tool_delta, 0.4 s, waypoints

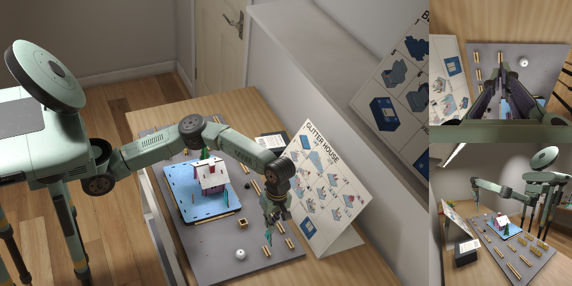R 205 1225 960, 0 100 0, -93 0 -36, 3. Base. Camera 1405, 1 67 74, 100 -2 0

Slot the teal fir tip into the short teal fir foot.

R488502489500500491497
